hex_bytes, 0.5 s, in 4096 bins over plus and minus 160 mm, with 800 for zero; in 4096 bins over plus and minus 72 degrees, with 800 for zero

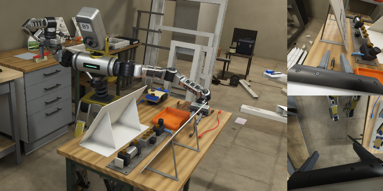R -512 495 1745, 0 100 0, 94 0 -33, 110. L 350 768 1581, -40 54 -74, -87 3 49, 32. Base. Camera 865, 3 37 93, 100 -7 0

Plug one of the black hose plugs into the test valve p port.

8008008008008008000006B28248A47EB7517D2B57800800800
